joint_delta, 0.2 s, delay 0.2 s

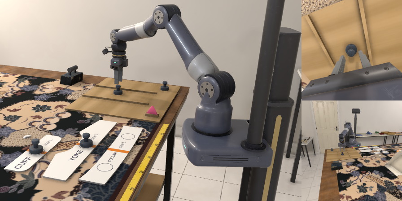R joints 49 55 52 0 72 -32, 454 -445 79, 0 0 -100, -29 -96 0, 44. Torso joints 446. Base. Camera 381 1291 614, -5 -94 -35, -100 4 4

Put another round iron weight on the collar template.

R498498504500497502500 B500500500
